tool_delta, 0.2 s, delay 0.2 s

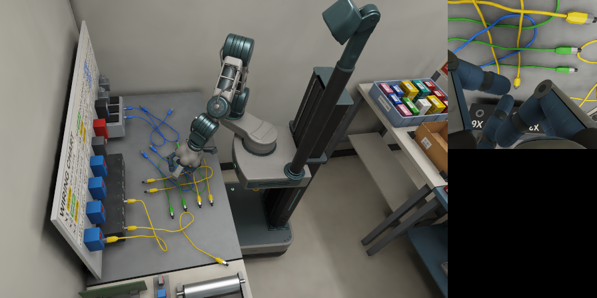R -80 985 674, -35 93 -13, -36 -26 -90, 43, tips 0 -31 128, -24 0 98, 0 31 157, -31 0 157. Base. Camera 1916, 7 77 63, 100 -10 0

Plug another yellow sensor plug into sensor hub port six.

R438489555499494510499t500500500i500500500m500500500r500500500 B500500500
